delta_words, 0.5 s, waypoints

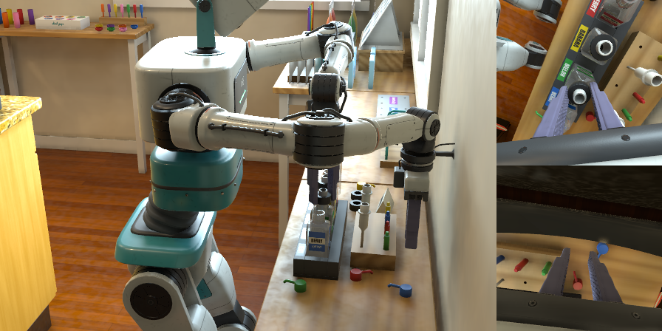R 338 710 1291, 0 100 0, -20 0 -98, 32. L 160 668 1421, 0 100 1, 92 0 39, 37. Base. Camera 815, -1 38 92, 100 2 0

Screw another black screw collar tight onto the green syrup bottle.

R up 1 L left 1 down 1 cw 68 close 9 B500500500
